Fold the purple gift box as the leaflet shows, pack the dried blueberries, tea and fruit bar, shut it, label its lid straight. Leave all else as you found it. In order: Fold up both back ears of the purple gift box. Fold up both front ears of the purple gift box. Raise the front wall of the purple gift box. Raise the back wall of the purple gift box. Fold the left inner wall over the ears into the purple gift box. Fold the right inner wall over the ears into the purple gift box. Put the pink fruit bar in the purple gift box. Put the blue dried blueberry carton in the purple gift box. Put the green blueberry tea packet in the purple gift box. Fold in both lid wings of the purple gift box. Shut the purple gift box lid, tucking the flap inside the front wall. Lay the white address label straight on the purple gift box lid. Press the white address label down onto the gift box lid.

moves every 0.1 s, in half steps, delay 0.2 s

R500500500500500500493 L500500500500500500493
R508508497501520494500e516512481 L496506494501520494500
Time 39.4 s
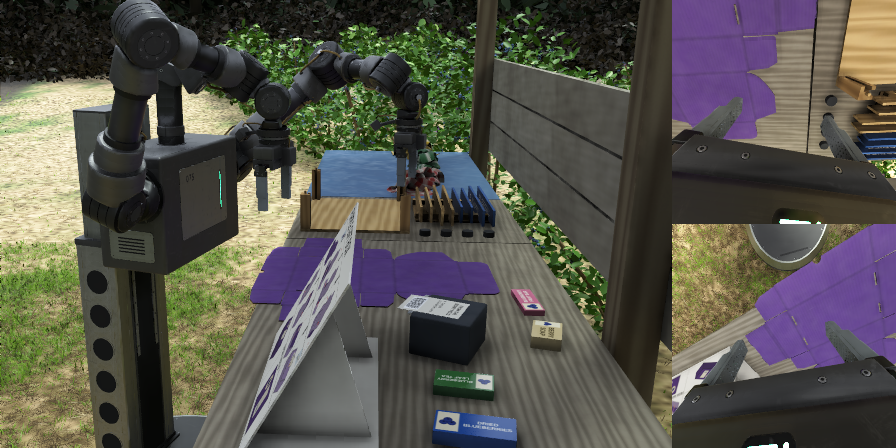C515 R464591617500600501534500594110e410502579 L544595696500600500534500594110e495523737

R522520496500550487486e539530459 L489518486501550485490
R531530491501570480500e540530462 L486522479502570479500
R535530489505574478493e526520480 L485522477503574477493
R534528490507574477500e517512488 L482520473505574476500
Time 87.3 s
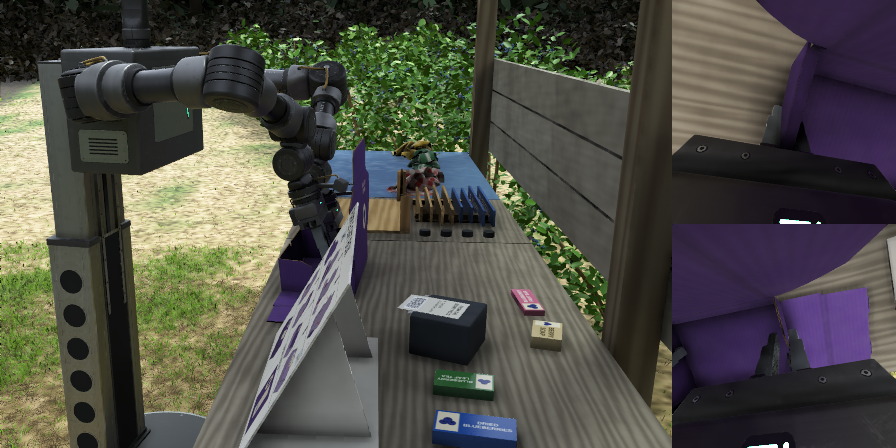C515 R493618610533594496487500401015e452521565 L502638672532595495486499401009e493535723

R474536476504502527500 L514508574
R484550470503500521500 L512508569
R492558453501500516493 L511508553
R495562430502500514500 L508512529
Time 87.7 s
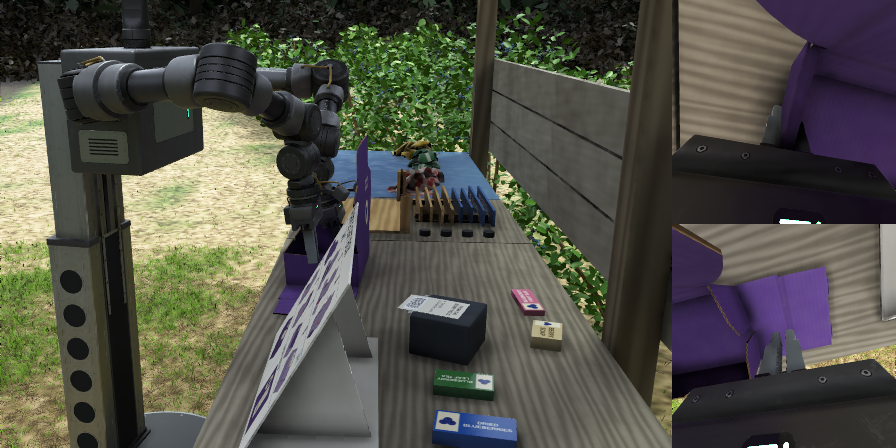C515 R485620603512599499485500401008e449520560 L504638685531595495486499401009e494535734

R493562416503500513500 L506518510
R495560430503500508500 L504518504
R498552456500500504500e495528488
R500532482e500514500
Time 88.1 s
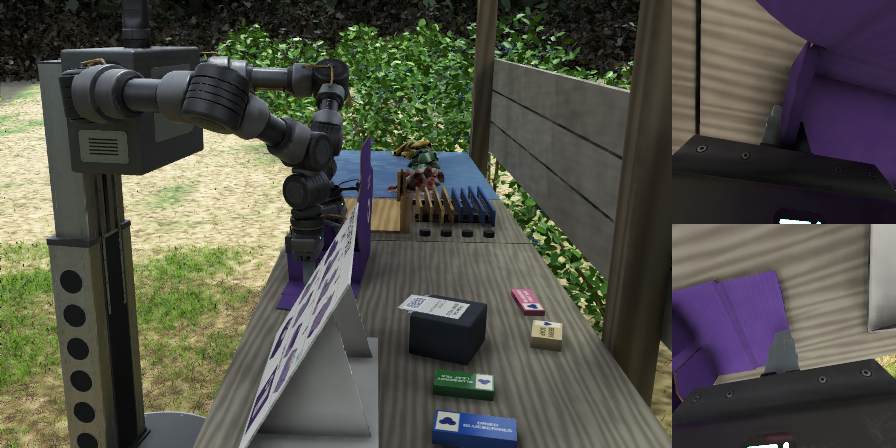C515 R483633588502600500485500401000e446529554 L505638689529595496486500401009e494535740

R502510496
hold
hold
hold
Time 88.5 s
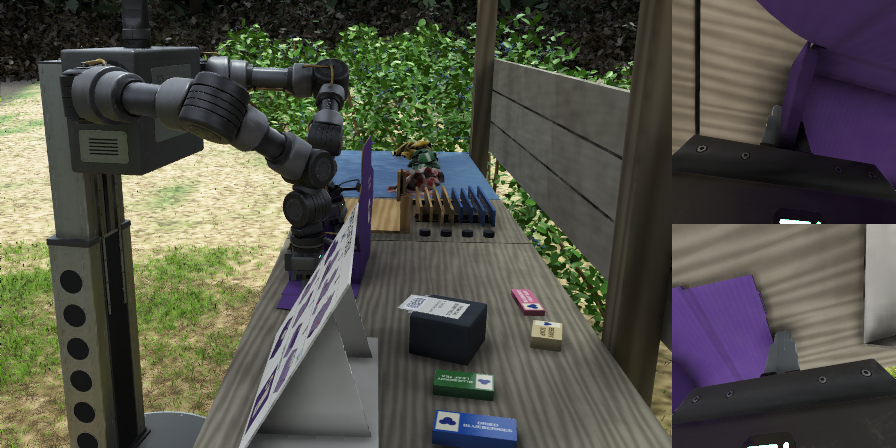C515 R483638584500600500485500401000e445533553 L505638689529596496487499401009e494535740

hold
R501498503
R498496504
hold
hold
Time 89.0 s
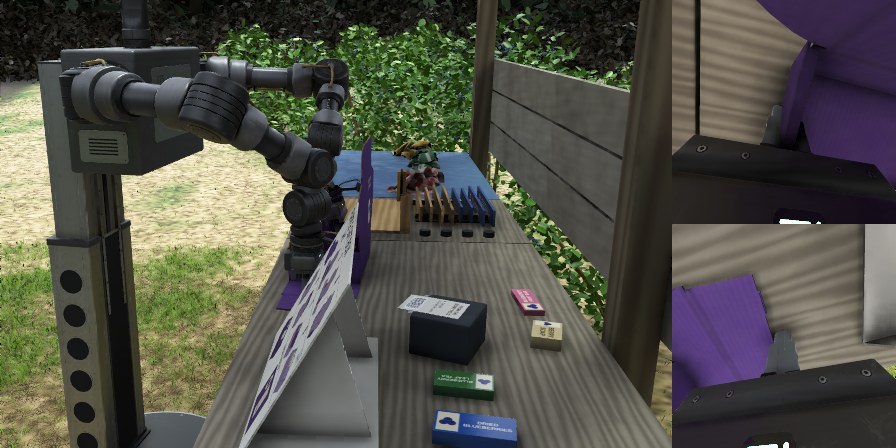C515 R483638584500600500485500401000e445533553 L505638689529596496487500401009e494535740

hold
R504510502
R506520501
R504520504
R503514508
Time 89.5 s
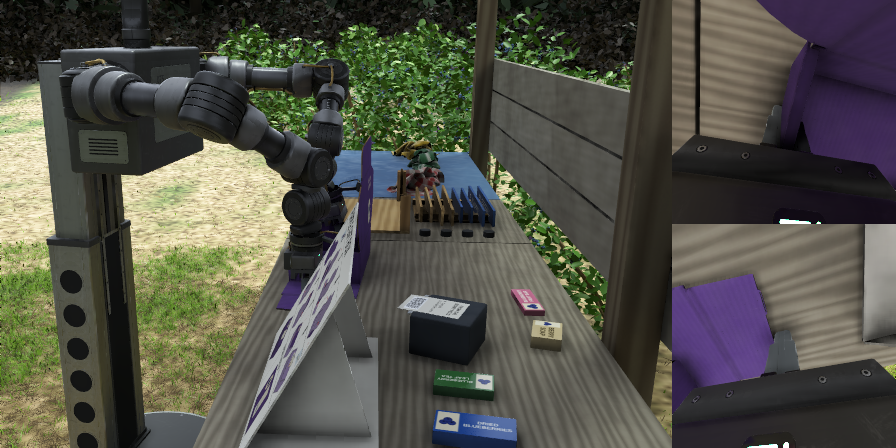C515 R483639584500600500485500401000e445533553 L505638689529595496487500401009e494535740

R503506517
R503506524
R505502521
R504496515
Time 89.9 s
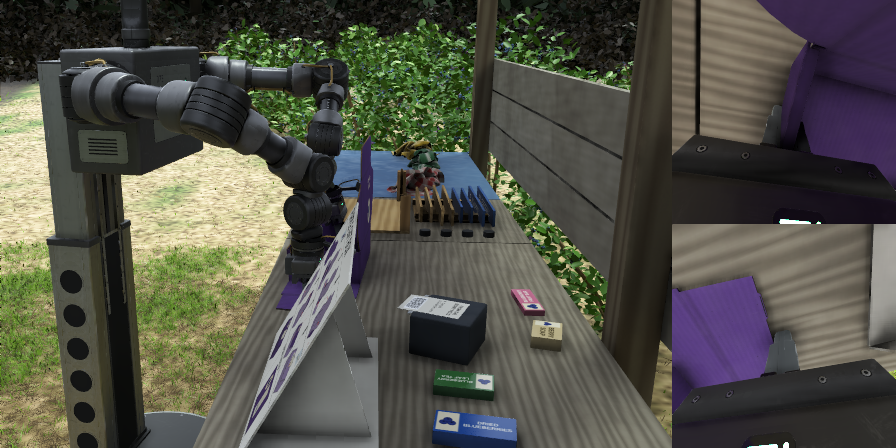C515 R483641584501600499485500401000e446534554 L505638689530595496486500401009e494535740

R504482513
R504468515
R504454522
R504446531
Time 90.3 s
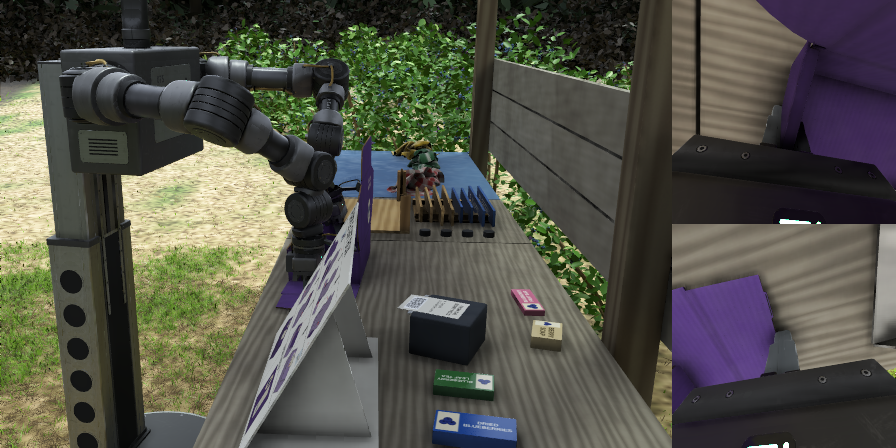C515 R483639586500600499485499401000e447534555 L505638689529596496486500401009e494535741

R507444544
R506450546
R501474503
R496502455
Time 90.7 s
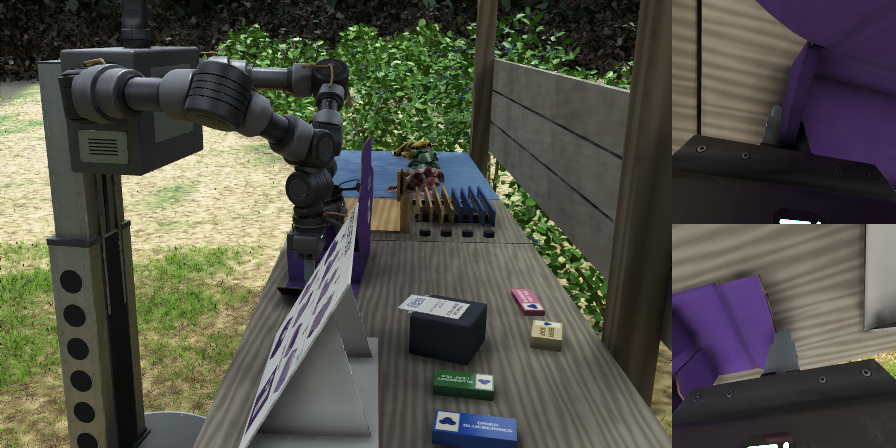C515 R484629591500600499485499401000e447527556 L505638690529596496486500401009e494535741

R493542443e479522471
R496570460e493536487
R499570484
R504554502
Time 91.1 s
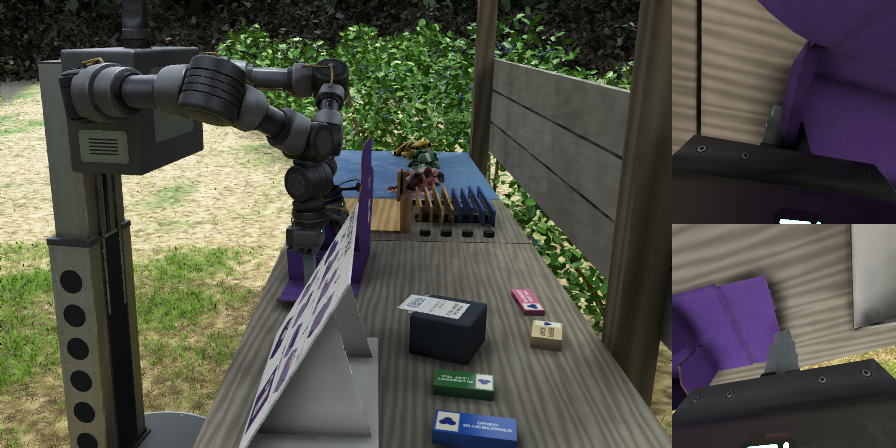C515 R483629586500600500485500401000e444527553 L505638690529596496486500401009e494535741

R504530515
R503508520
R504490522 L505514503499502488500
R505476525
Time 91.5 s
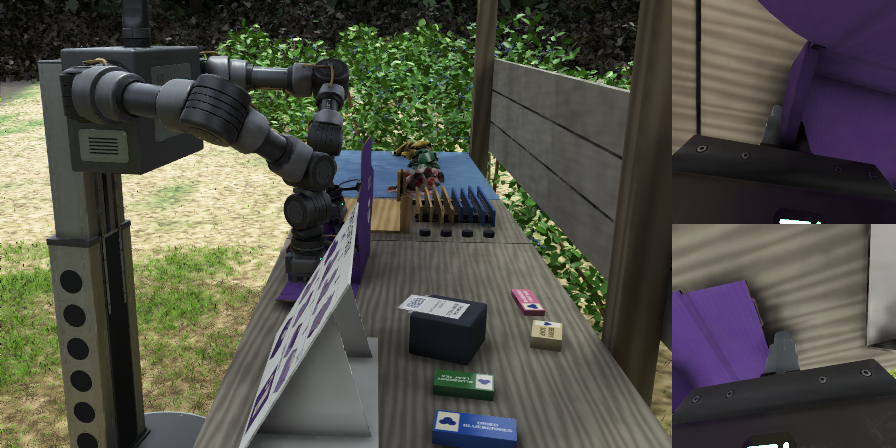C515 R483640584500600500485500401000e445534554 L505638690529596495486500401009e494535741

R507456535499500497500
R509438549500500491500
R510432564498498481500
R510436572497498474500
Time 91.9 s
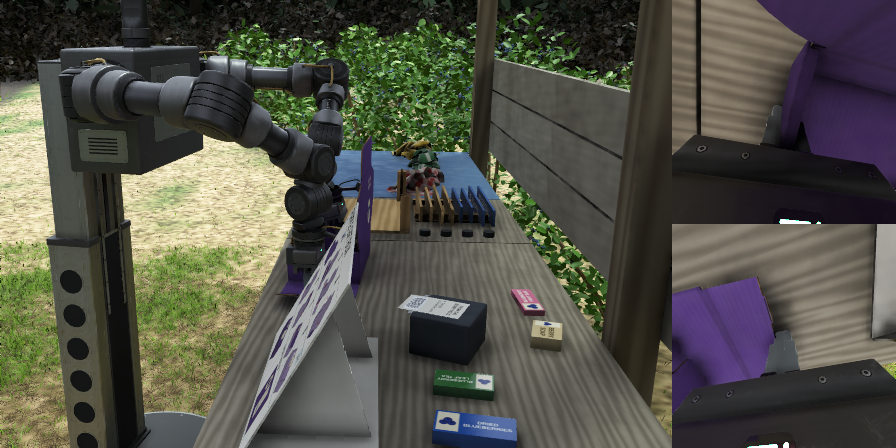C515 R484637588501600499485499401000e447531556 L505638690529596496486500401009e494535741

R511442575497498470500
R510446577496500469512e521464538
R510456577496500473500e529466553 L505514503
R512466573499500479535
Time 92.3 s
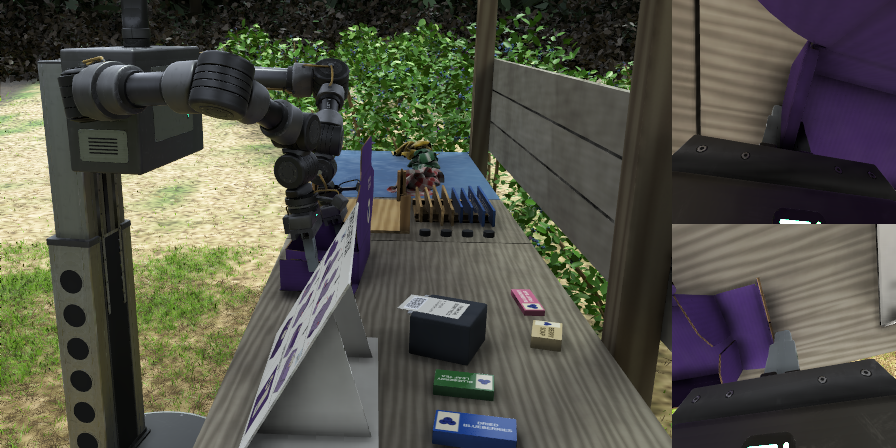C515 R486621602519598497485500401000e448523558 L505638689529596495485500401009e494535741

R514478570499500488500
R514492561499500497540
R518504549500498500528
R520514537502498501535
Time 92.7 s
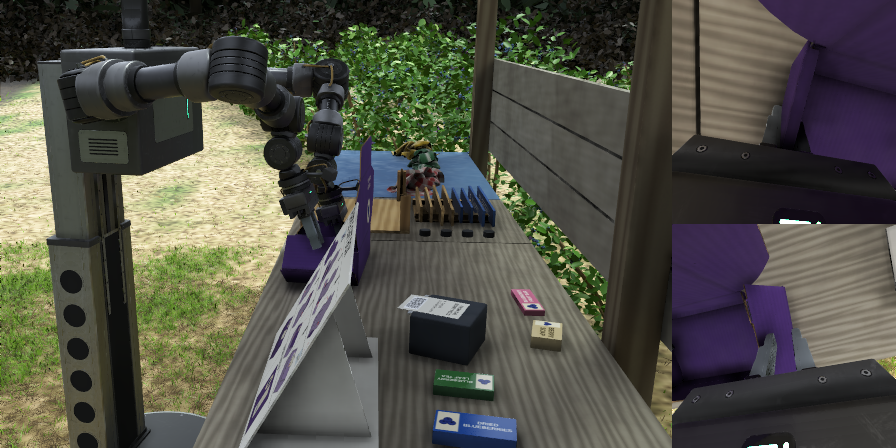C515 R488613617534594495485500401030e455518570 L505638689529596495485500401009e494535741

R520520526
R522522522500500500516
R524520523
R521520524
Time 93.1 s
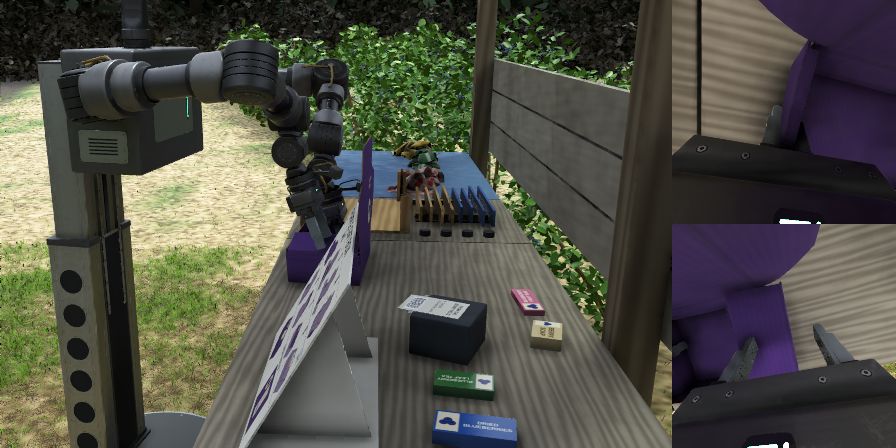C515 R491615626534594496486501401079e458520577 L505638690529596496486500401009e494535741

R512514515
R506506505
hold
hold
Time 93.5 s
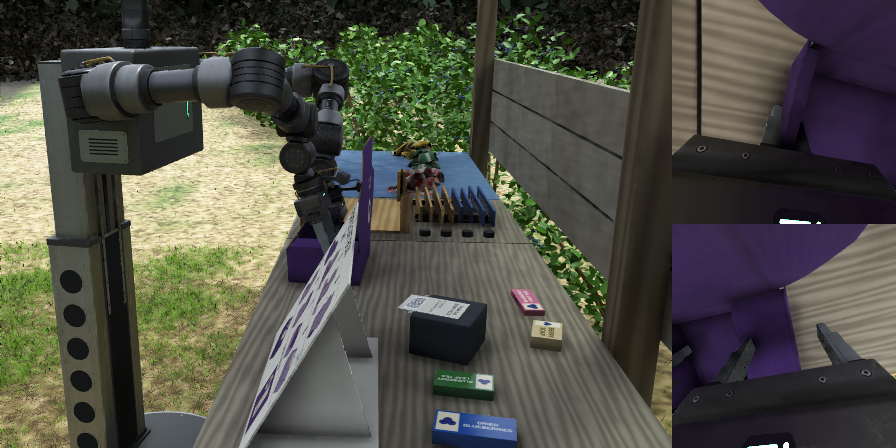C515 R495619630534594496486500401088e461523582 L505638690529596496486500401009e494535741

R508516506500502500486
R512528513500502500468
R510528516
R508520515497500501469
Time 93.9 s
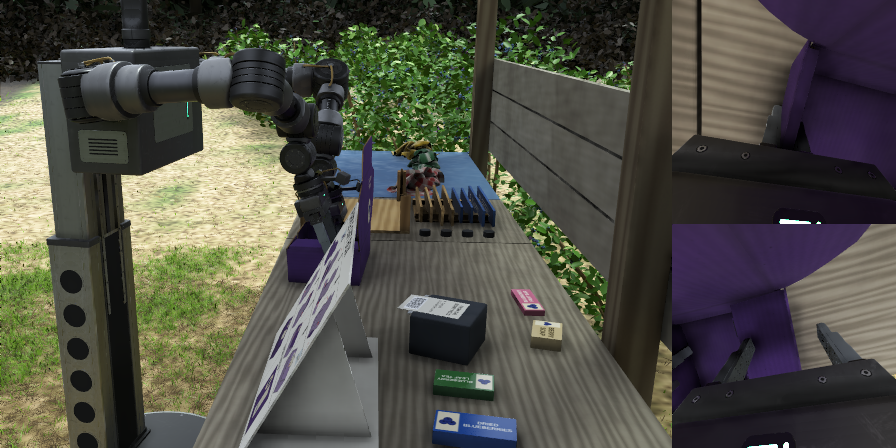C515 R495619631534594496486501401088e461524583 L505638690529596496486500401009e494535741

R504524509e506512519
R501534498500500500491e504518506
R500542491
R499546488
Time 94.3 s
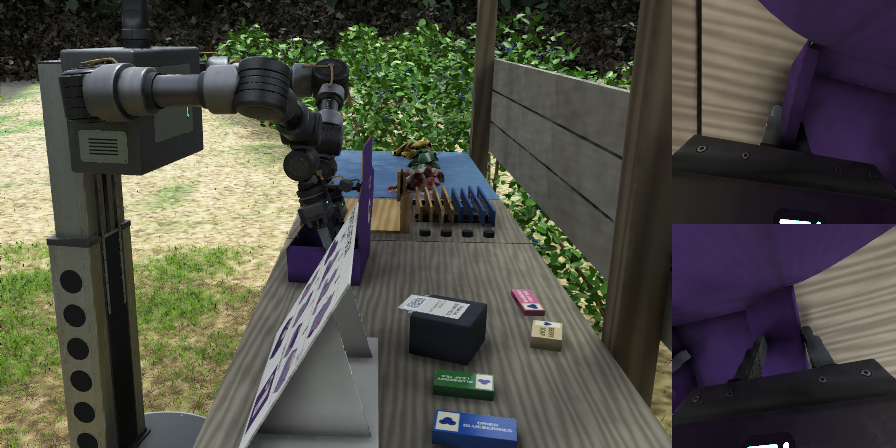C515 R497624634534594495485500401050e463527587 L505638690529596496486500401009e494535741

R500538482
R498530477
R498518472
R497508471500500500497
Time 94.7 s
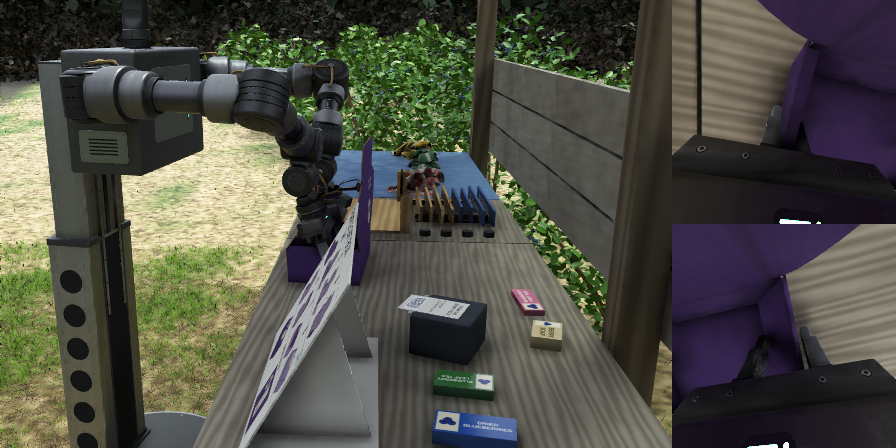C515 R496632631534594495485500401044e462533585 L505638690529596496486500401009e494535741

R499502470
R502498474
R504496484496500500485
R508498497496500500467
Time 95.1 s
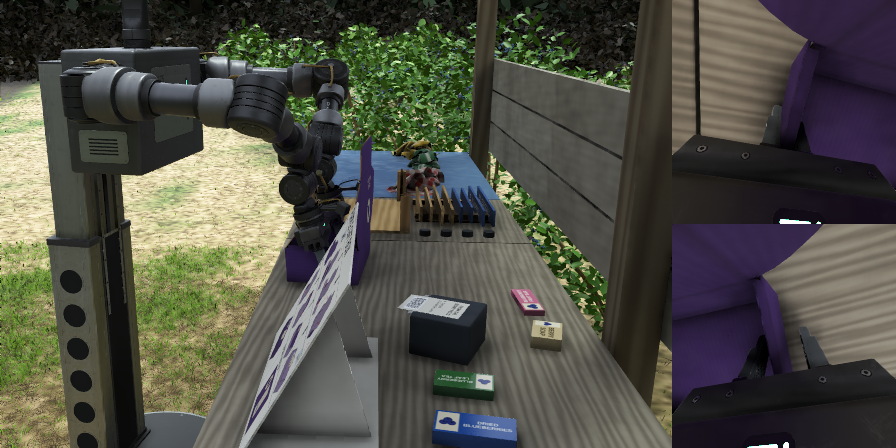C515 R495635627534594496486501401043e460535580 L505638689529596495485499401009e494535741

R517498506
R521498506497502501483
R517496502
R511496501
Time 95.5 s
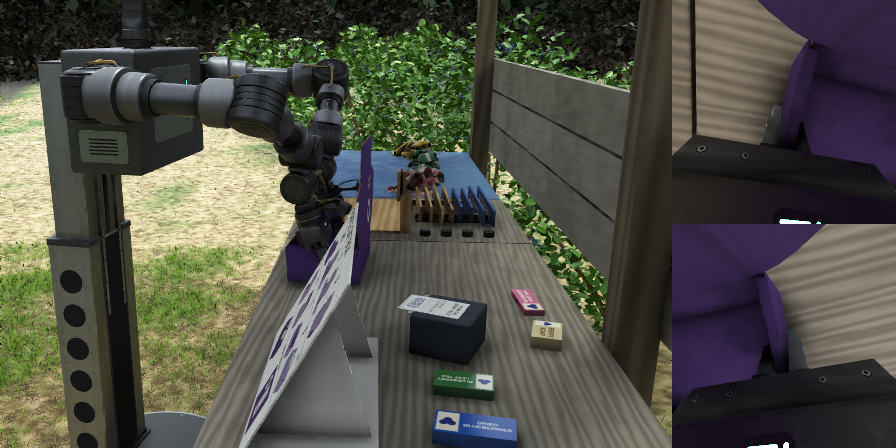C515 R496635628534594496486501401012e461535581 L505638689529595494486498401009e494535741

hold
hold
hold
hold
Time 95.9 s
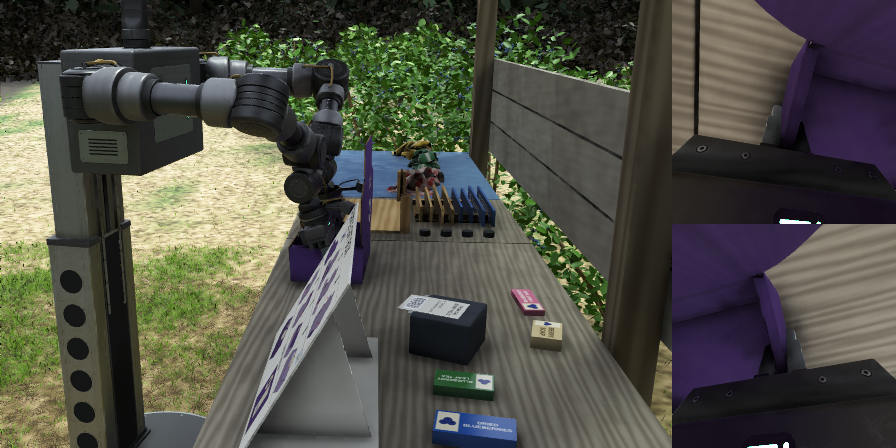C515 R498635628533594494486499401009e461535583 L505638689529596495488499401009e494535740

hold
hold
R509506500503500499506
R512516499
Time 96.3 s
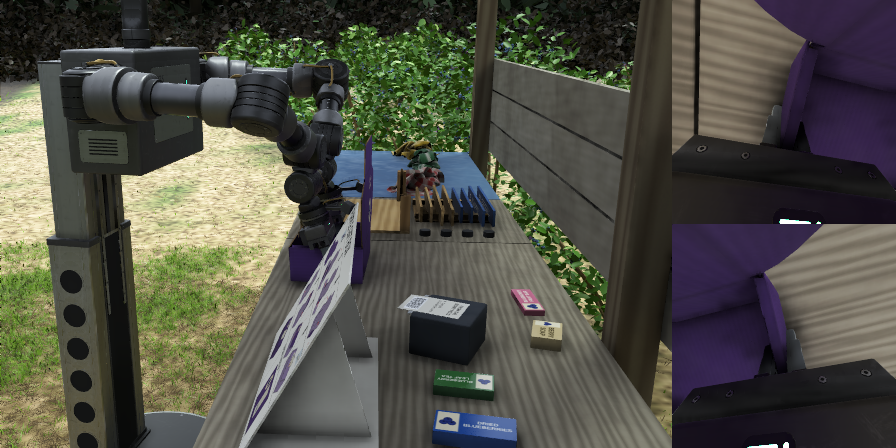C515 R498635628533594494486499401008e462535584 L505638689529596495488499401009e494535741

R510520498502500496500
R506522496
R505530498499502497500
R505536498
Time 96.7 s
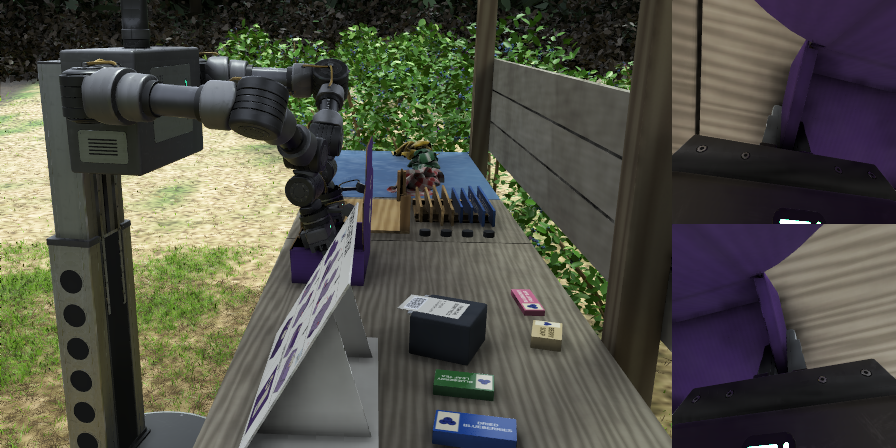C515 R498636628533594496487500401009e461536583 L505638689529596497488500401009e494535740

R504538497498502499506
R506538496499502497510
R506536496498500495504
hold
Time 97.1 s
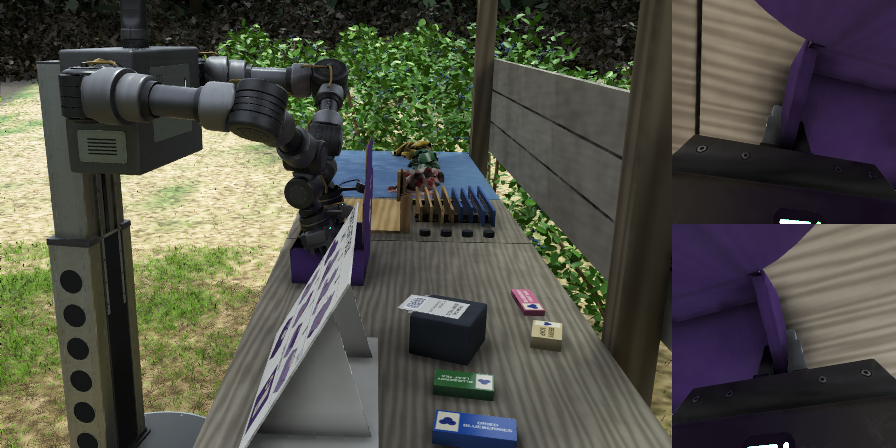C515 R498638628534594496487500401010e461538583 L505638689529596497488500401009e494535740

R510532494
R510532494
R510532494
hold
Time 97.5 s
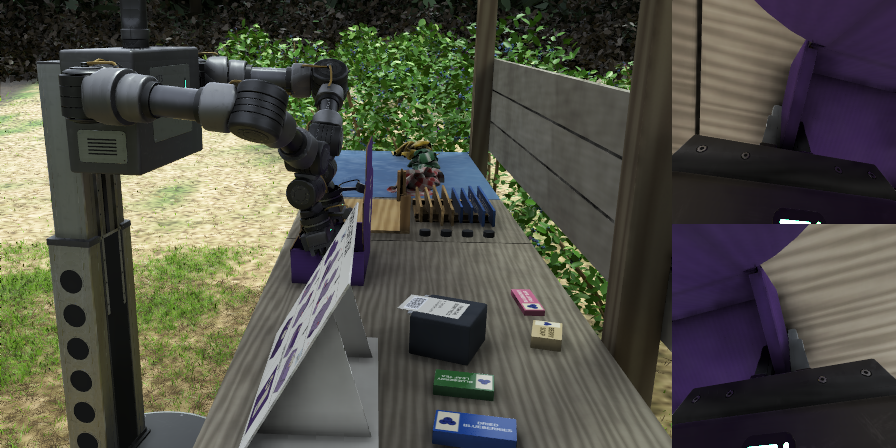C515 R498638628531595496487500401014e461538583 L505638689529596497488500401009e494535740

hold
R505514498499500493486 L506508501499504493500
R504498500501500498512 L508502497501500498517
R504496500 L508502497500500500500
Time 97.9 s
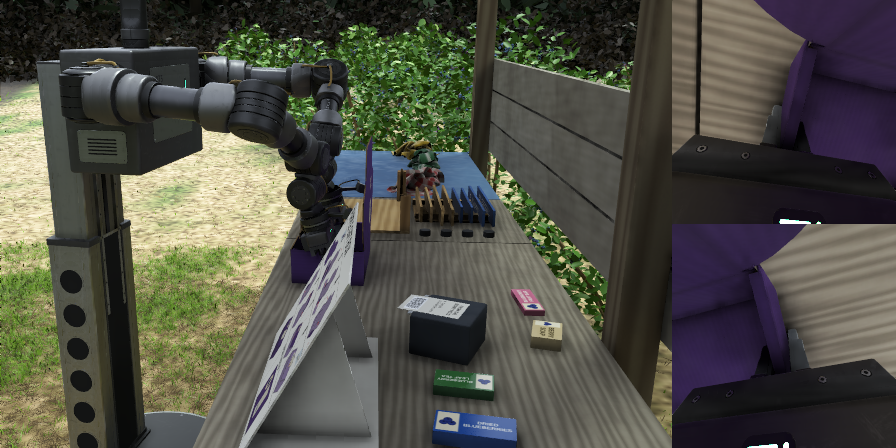C515 R498638628531595496487500401014e461538583 L505638689529596496488500401009e494535740

R504498500498500495500
hold
hold
hold
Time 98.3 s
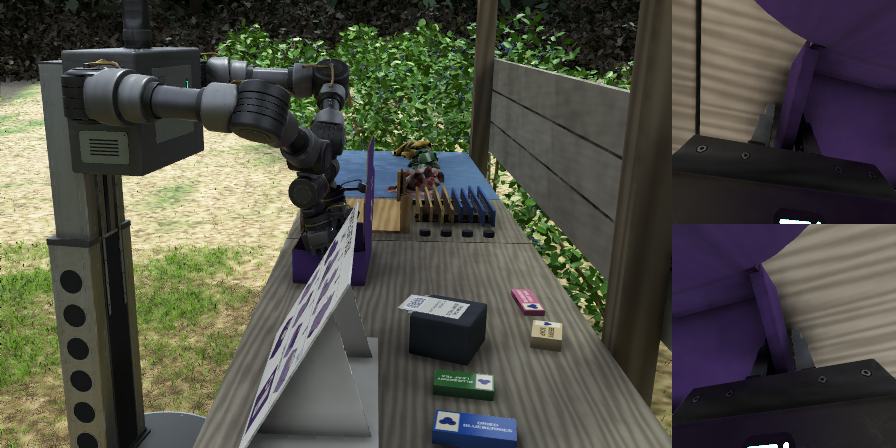C515 R498638628529596496487500401026e461537583 L505638689528596497488500401026e494535740

hold
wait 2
R498502499
hold
hold
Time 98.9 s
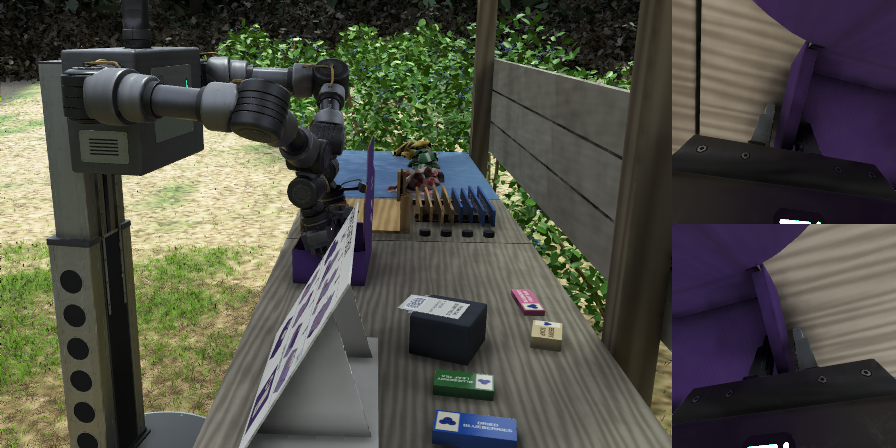C515 R498638628530595496487500401026e461537583 L505638689528596497488500401026e494535740

hold
R494456499e500460496 L493460501
R486408502501500498500e496426489 L487416500
R478384504e492412485 L483392498e494412504
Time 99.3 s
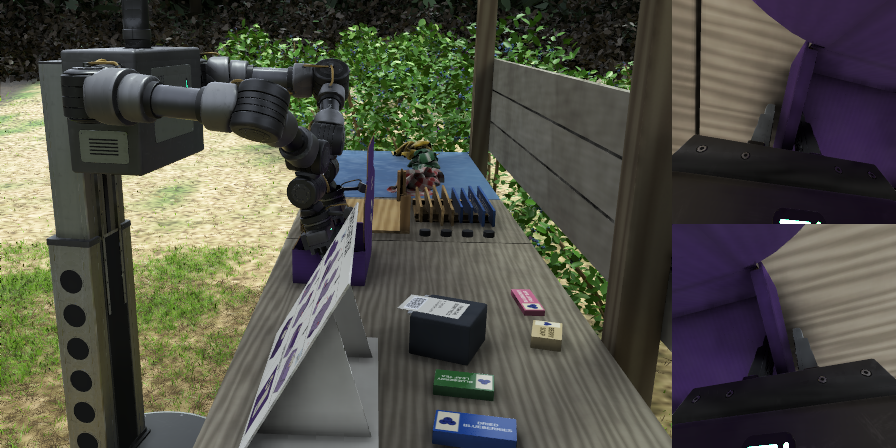C515 R497637628530595496487500401026e461537583 L505638689528596497488500401026e494535740

R461392510502498496500e488422487 L481398493499502497521
R437416527503496490500e492436498 L482416460498506490500
R411448547505496485500e503452530 L484442425498510486540
R400466568503498486500e517450590 L486454408497512483500
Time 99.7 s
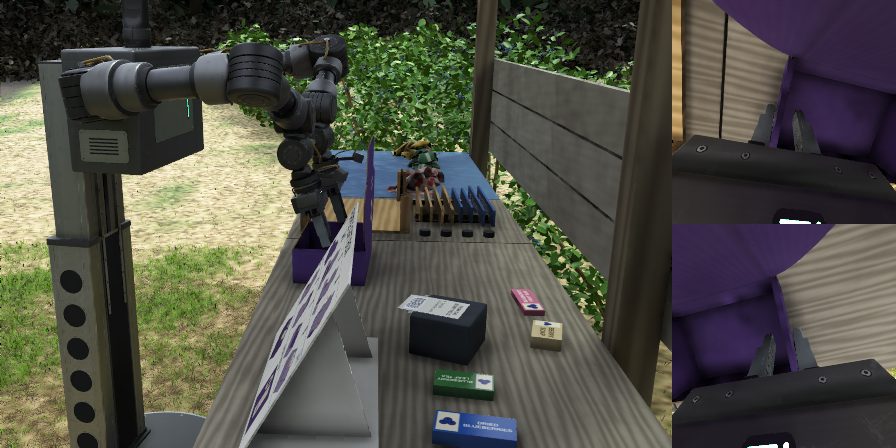C515 R491614630533594497487502401026e459521580 L502616688530595495487499401026e493519741

R403476581500502491500e519436653 L489462416497510483500
R416484594494512495500e506424709 L490476450499506488500
R437490594489520499500e486440708
R466496563493516501500e484472629
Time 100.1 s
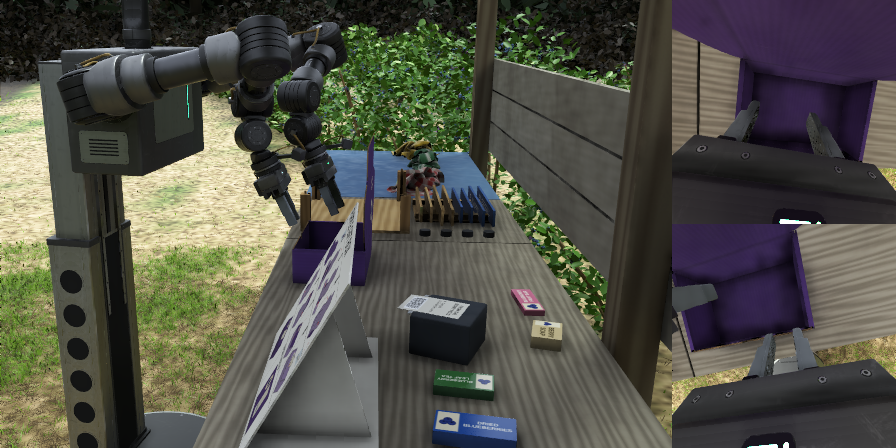C515 R471607644542591499488504401026e462509597 L499607670541591491479500402066e491511724

Re493494546 L504502502
hold
hold
R499500497500500500500
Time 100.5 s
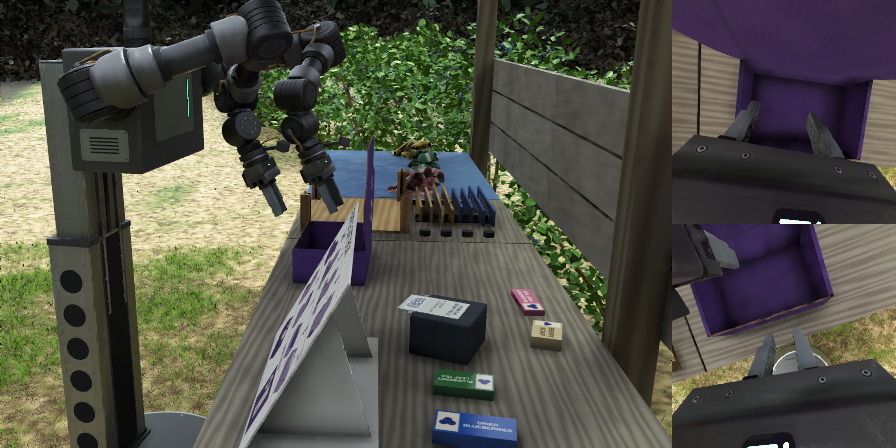C515 R465606656542590491479500402026e460501626 L499607670541591491479500402066e490510721

hold
L496498507
L496498504
L495498502
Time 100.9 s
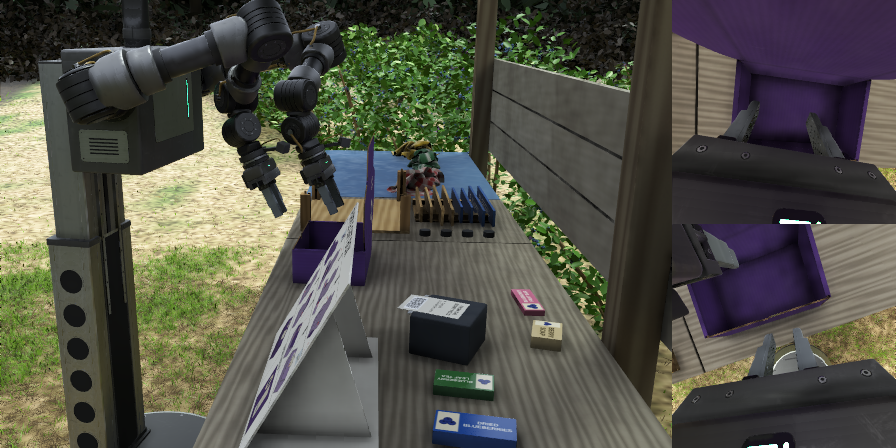C515 R465606655541591491479500402026e460501626 L499607669541591491479500402066e490510721

L495498502
hold
L498498504
R499500502
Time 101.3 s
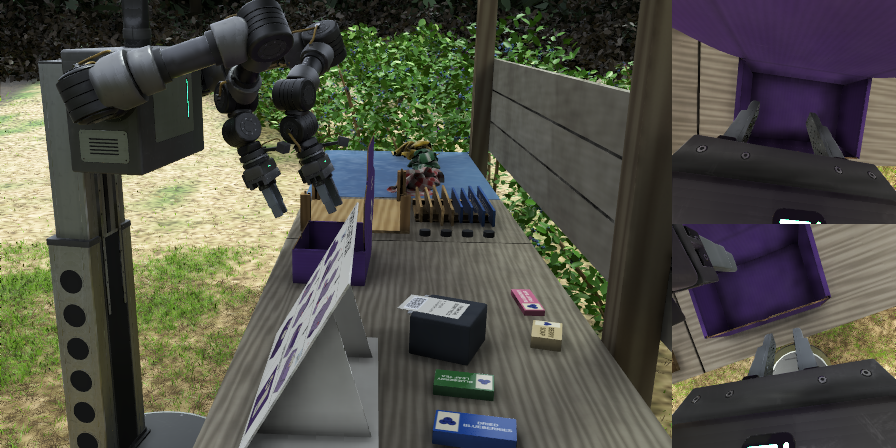C515 R465606654541591491479500402026e460501626 L498606670541591491479500402066e490509722

L500500500
B500500499
B499500494
B498500484
